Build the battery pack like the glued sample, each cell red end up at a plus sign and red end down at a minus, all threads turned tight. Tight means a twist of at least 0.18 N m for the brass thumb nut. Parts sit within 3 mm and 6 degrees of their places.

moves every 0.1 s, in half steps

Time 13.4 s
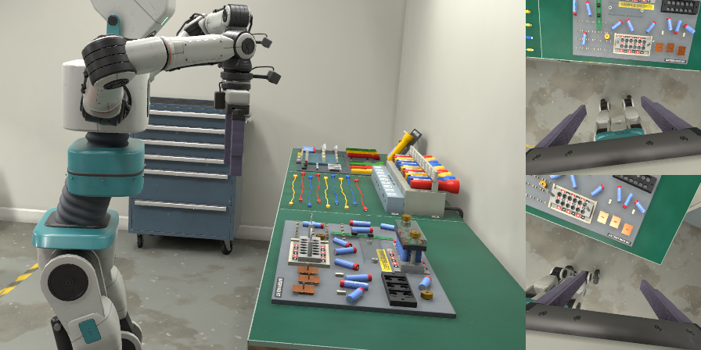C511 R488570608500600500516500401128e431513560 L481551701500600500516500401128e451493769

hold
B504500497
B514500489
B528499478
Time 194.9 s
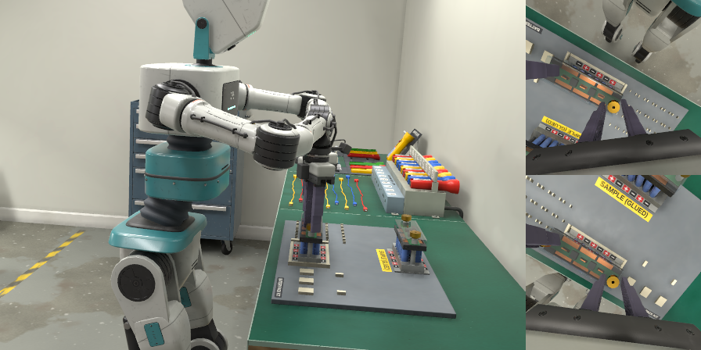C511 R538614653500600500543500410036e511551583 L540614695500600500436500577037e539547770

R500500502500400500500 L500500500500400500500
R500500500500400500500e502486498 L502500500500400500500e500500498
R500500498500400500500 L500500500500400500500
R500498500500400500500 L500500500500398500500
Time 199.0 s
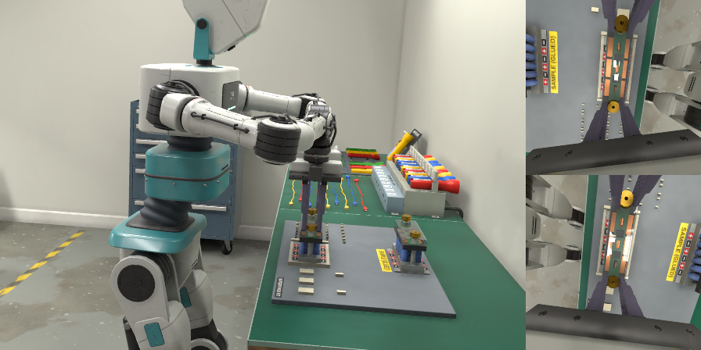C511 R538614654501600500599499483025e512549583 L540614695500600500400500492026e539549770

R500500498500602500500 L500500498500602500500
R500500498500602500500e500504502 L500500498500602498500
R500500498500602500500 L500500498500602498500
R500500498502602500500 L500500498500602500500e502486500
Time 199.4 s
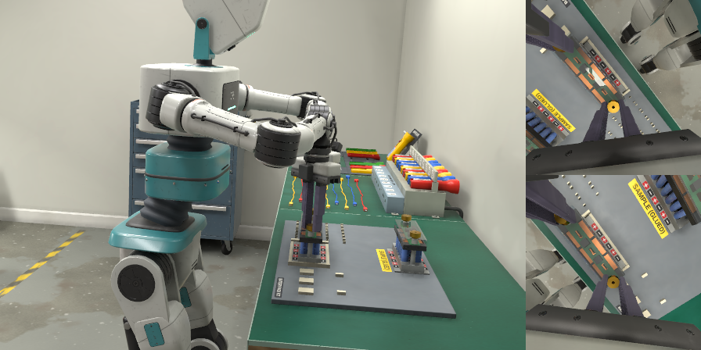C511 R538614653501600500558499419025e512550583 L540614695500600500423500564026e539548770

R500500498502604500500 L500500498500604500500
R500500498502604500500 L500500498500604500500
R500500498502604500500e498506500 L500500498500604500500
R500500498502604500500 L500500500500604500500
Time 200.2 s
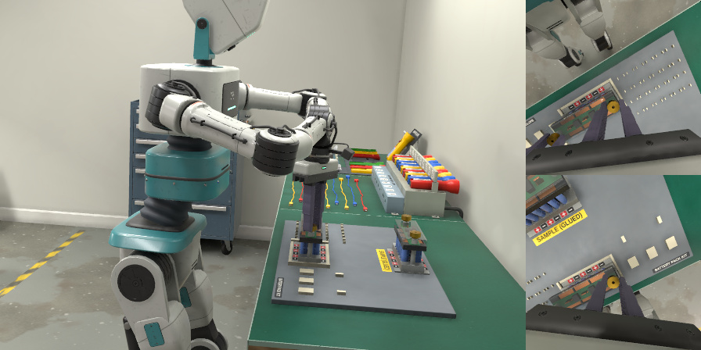C511 R538614653500600500435500424026e511555583 L540614695500600500545500589028e540545770

hold
R500500500500502500491
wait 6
R500500500500500500510 L498500498500500500510
L498500498500500500509
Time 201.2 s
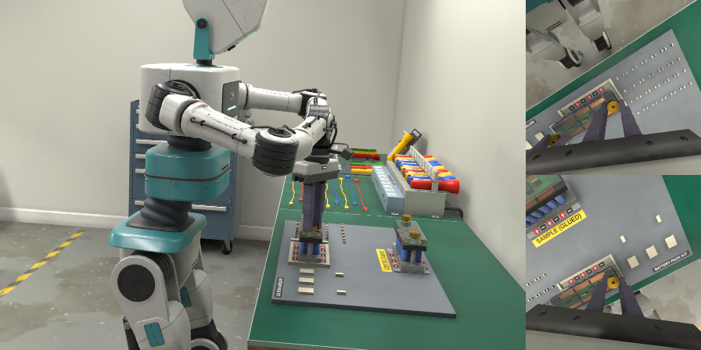C511 R538614653500600500434500425026e511555583 L540614695500600500546500589027e540545770

hold
hold
hold
hold
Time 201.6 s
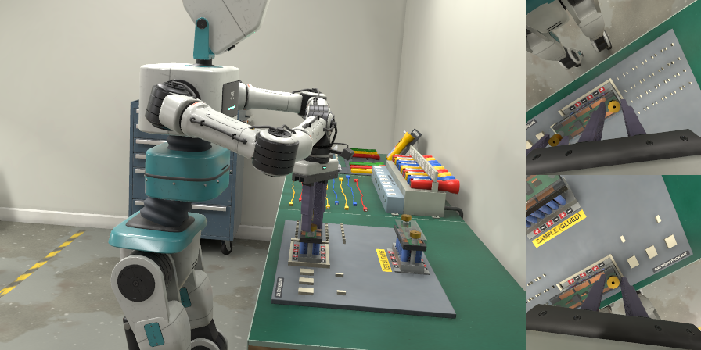C511 R538614653500600500434500425036e511555583 L540614695500600500546500589036e540545770

R500500500500480500500e502490500 L500500502500494500500
R500500500500442500500 L500500502500486500500
R500500500500416500500 L500500500500480500500
R500500500500408500500 L500500500500478500500e500496502
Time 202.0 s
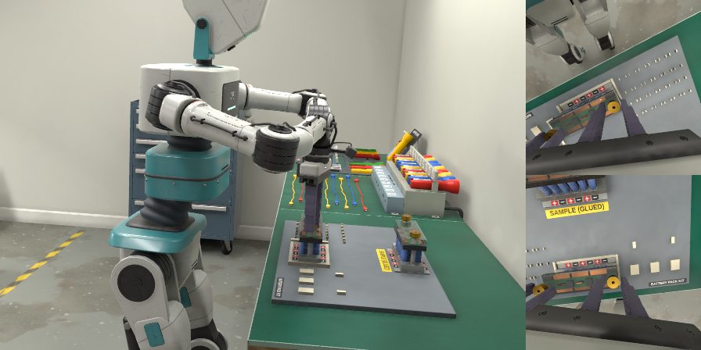C511 R538614653500600500476500403036e511553583 L540614695500600500535500594036e540546770

R500500500500406500500 L502500500500478500500
R500500500500406500500 L500500500500478500500
R500500500500408500500 L500500500500478500500
R500500500498408500500 L500500500500478500500
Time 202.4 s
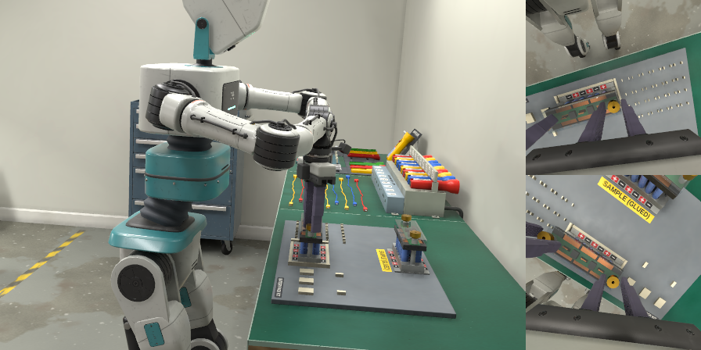C511 R538614653500600500537500407036e511552583 L540614695500600500521500598036e540545770

R500500502498408500500e504486502 L500500500500478500500
R498500502500408500500 L500500500500478500500
R498500500500408500500 L500500500500478500500
R500500498500406500500 L500500500500478500500
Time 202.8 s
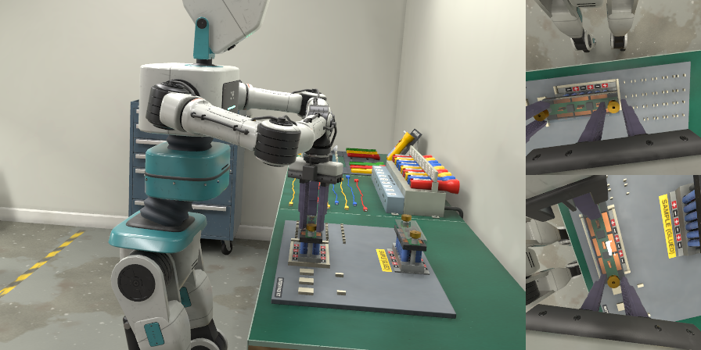C511 R537614653500600500593500462036e512550583 L540614695500600500501500600036e540546770

R500498500500428500500 L500500500500482500500
R500500500500468500500
R500500500500492500500
hold
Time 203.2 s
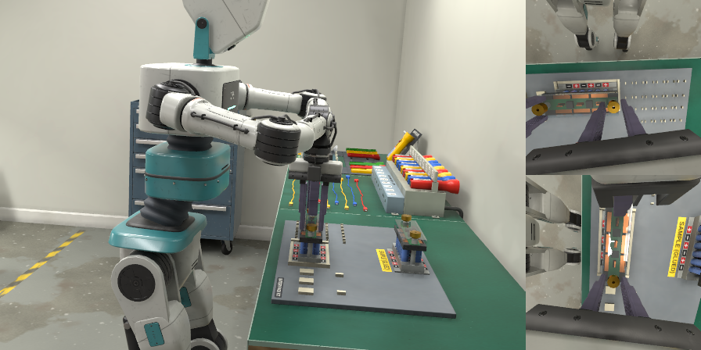C511 R537614653500600500599500486036e512549583 L540614695500600500495500600036e540546770

R500500500500500500482 L502500500500500500482
hold
hold
hold
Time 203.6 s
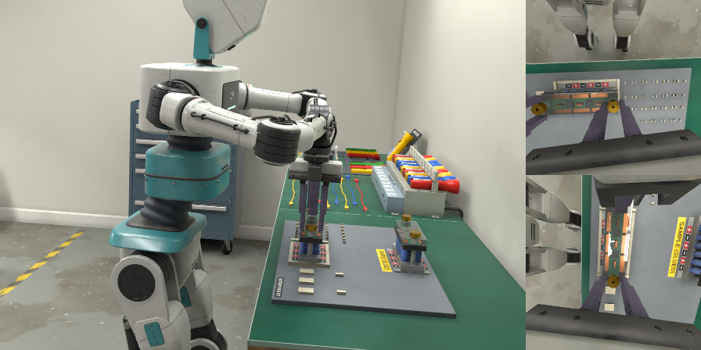C511 R537614653500600500599500486036e512549583 L540614695500600500495500600027e540546770

L500500498
hold
hold
hold
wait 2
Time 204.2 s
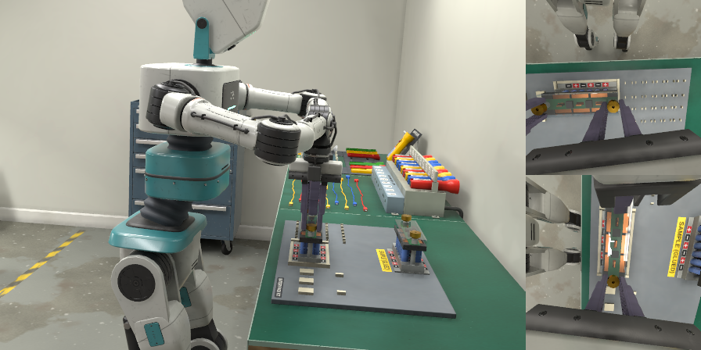C511 R537614653500600500599500486027e512549583 L540614695500600500495500600027e540546770

R500500500500522500500 L500500498498506500500
R500500500500560500500 L500500498498516500500
R500500500500586500500e500498498 L500500498500522500500
R500500500500594500500 L500500498500522500500
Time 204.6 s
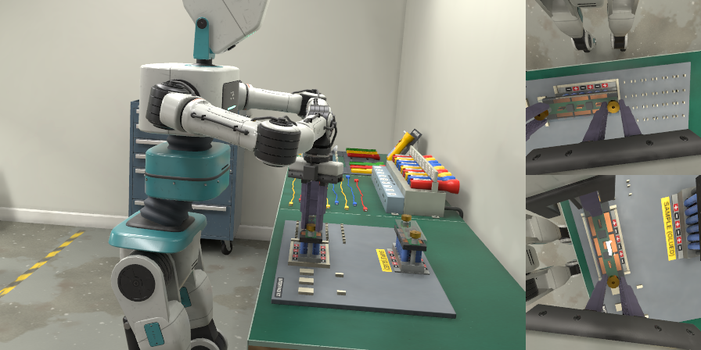C511 R538614654500600500590500457027e512549583 L540614695500600500503500600027e540546770

R500500498500594500500 L500500498500522500500
R500500498500594500500 L500500498498524500500
R500500500500594500500 L500500498498524498500
R502500500500594500500 L500500498500522498500
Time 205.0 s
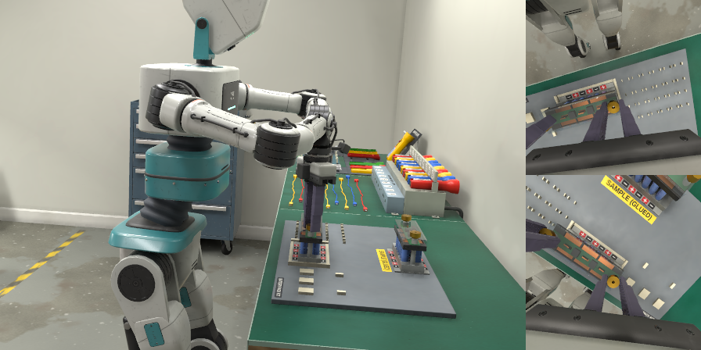C511 R538614653500600500532500405027e511551583 L540614695500600500522500598026e539546770

R500500500500594500500 L500500498500524500500
R500500498500594500500e500502502 L502500498500526500500
R500500498500594500500 L500500498498526500500
R502500498500596498500 L500500498498526500500
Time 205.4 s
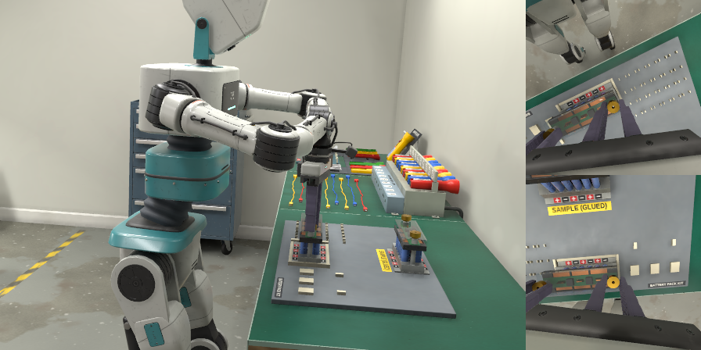C511 R538614653500600500471500404028e511553583 L540614695500600500536500593027e539546770

R500502498500574500500 L500500498500520500500
R500502500500534500500
L500500498500504500500
R500502500500502500491
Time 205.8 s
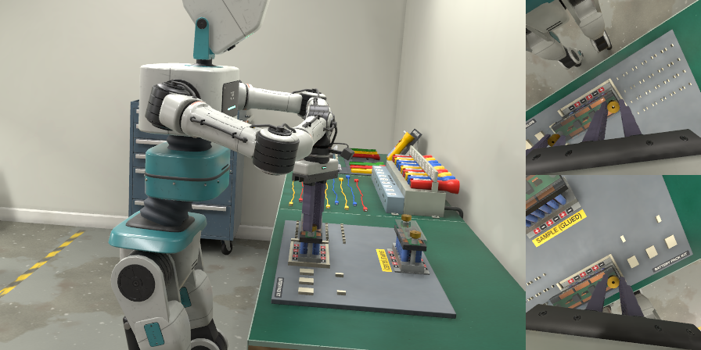C511 R538614653500600500434500425026e511554583 L540614695500600500545500589027e540545770

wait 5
R500502500500502500510 L500500498500502500510
L500500498500502500509
hold
hold
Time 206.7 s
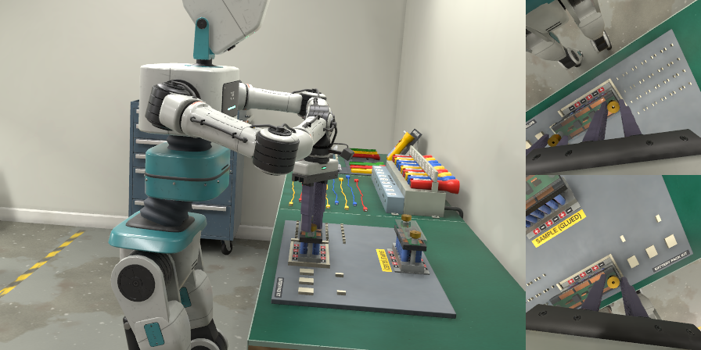C511 R538614653500600500434500425036e511554583 L540614695500600500546500589027e540545770

hold
hold
R500498500500478500500 L500500502500478500500e500494502
R500498500500440500500 L500500502500436500500
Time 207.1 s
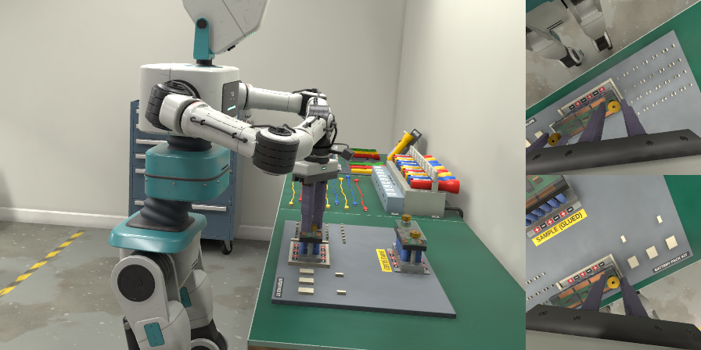C511 R538614653500600500435500424036e511554583 L540614695500600500544500590036e540545770

R500500500500416500500 L500500500500408500500
R500500500500410500500 L500500500500402500500
R500500500500410500500e502486500 L500500500500402500500
R500500500500410500500 L500500500500400500500
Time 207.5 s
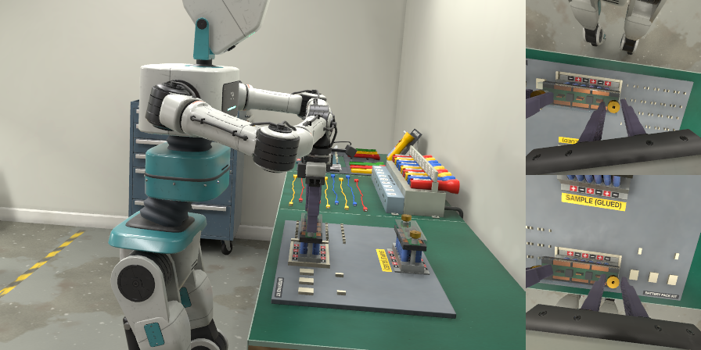C511 R538614653500600500501500400036e511552583 L540614695500600500469500595036e539546770

R500500500500410500500 L500500500500400500500e500502500
R500500502500408500500 L502500500500400500500
R500500502500430500500 L502500500500424500500
R500500500500468500500 L500502500500464500500
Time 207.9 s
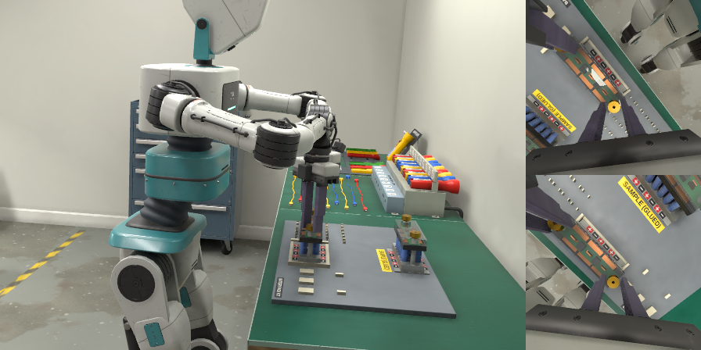C511 R538614653500600500560500420036e511551583 L540614695500600500415500553036e539547770

hold
hold
R500500500500500500483 L500498500500502500482
hold
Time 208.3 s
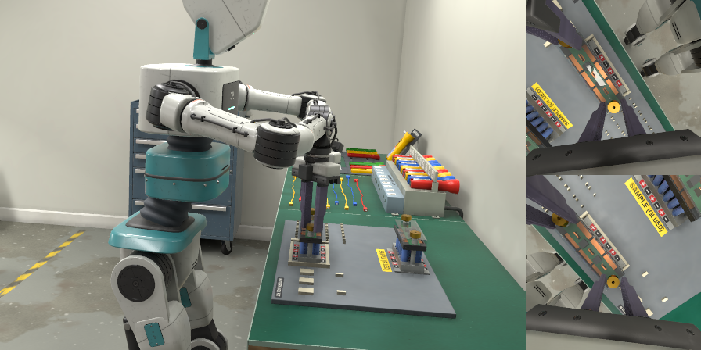C511 R538614653500600500563500423036e511551583 L540614695500600500413500549036e539548770

L500500500
hold
hold
hold
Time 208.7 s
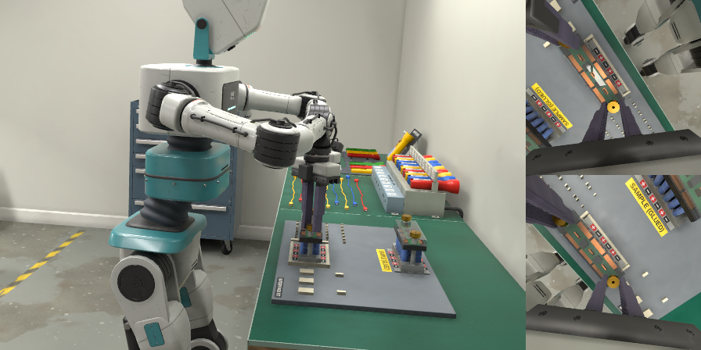C511 R537614653500600500563500423027e511551583 L540614695500600500413500550027e539548770

R500500500500522500500 L502500500500522500500
R500500500500558500500 L500500500500564500500
R502500500500584500500e500504502 L500500500500592500500
R502500500500592500500 L502500500500600500500
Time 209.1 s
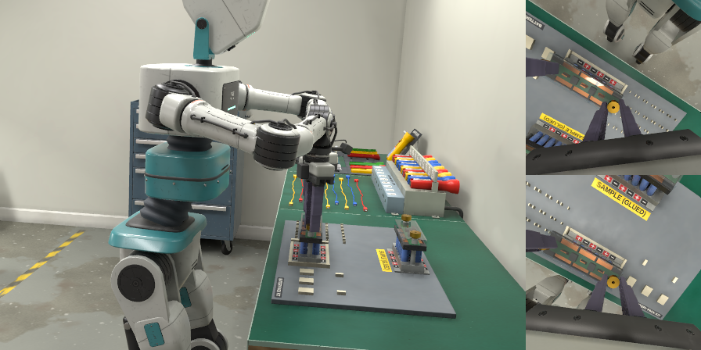C511 R538614653500600500522500402027e511552583 L540614695500600500448500586026e539547770

R500500498500592500500 L500500500500600500500
R500500498500592500500 L500502498500600500500e502488498
R500500498500592500500e500504502 L500502498500602500500
R502500498500592500500 L500500498500602500500
